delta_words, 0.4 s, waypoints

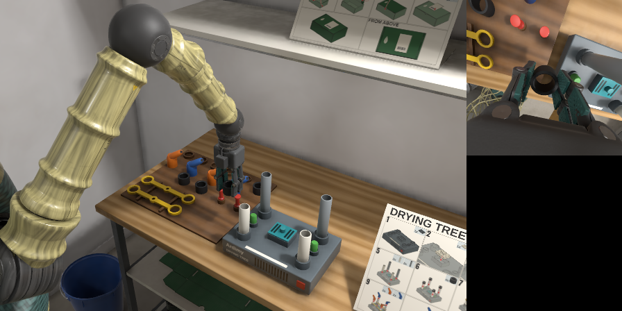R -13 818 1107, 0 100 0, 83 0 -56, 43. Camera 988, 0 54 84, 100 0 0

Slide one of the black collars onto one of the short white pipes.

R right 83 up 80 near 90 tipaway 0 close 6
